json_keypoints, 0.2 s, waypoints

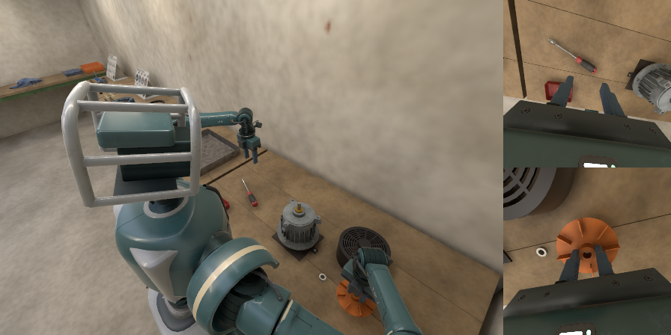R 381 -341 72, 1 1 -100, 0 -100 -1, 29. L 477 276 257, 1 -1 -100, 0 -100 1, 50. Base. Camera -29 -423 869, 46 64 -61, 76 -64 -10
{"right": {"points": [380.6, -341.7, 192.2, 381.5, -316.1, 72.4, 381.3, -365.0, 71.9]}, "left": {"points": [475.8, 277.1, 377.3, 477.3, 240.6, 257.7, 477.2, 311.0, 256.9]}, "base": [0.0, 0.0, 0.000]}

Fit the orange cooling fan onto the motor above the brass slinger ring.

{"right": {"points": [389.3, -305.3, 247.8, 389.7, -294.3, 127.9, 389.7, -314.3, 127.7]}, "left": {"points": [475.8, 277.3, 377.2, 477.3, 240.8, 257.6, 477.3, 311.2, 256.8]}, "base": [-0.1, 0.1, 0.000]}
